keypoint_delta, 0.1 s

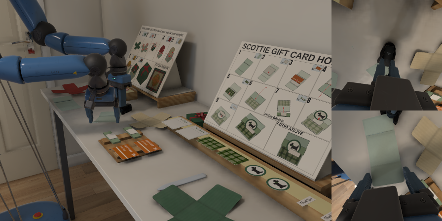R -225 412 1029, 0 94 33, 100 0 2, 85. L -188 409 1194, 0 100 0, 72 0 -69, 14. Base. Camera 452, 0 35 94, 100 1 0

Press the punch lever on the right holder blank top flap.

R500500500505500500496500500 L499506500500501500500501500 B500500500
